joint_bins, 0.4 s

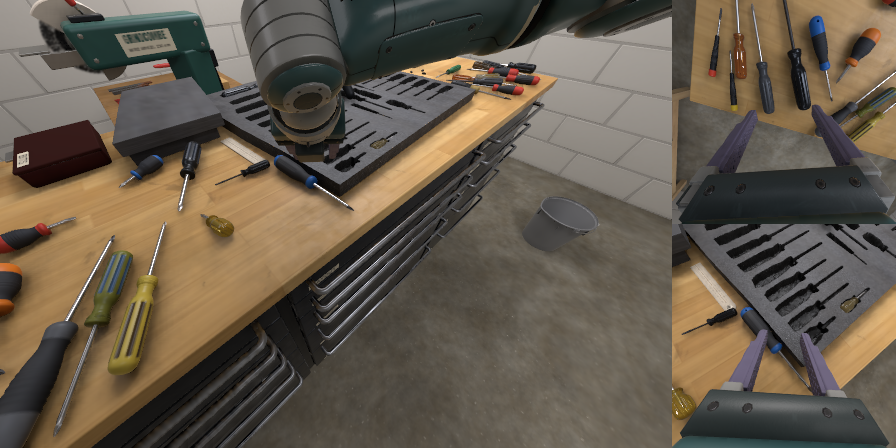R joints 51 39 -79 97 16 -88 -78, 431 -256 76, 52 -43 -74, -63 -77 0, 48. L joints 54 53 -53 86 68 -91 -130, 387 298 124, 8 -3 -100, 42 -91 6, 80. Torso joints 741. Camera 157 -53 283, 48 -44 -76, -68 -74 0

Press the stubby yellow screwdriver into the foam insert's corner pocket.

129 124 114 144 115 150 105 152 128 128 128 128 128 128 128 255 128
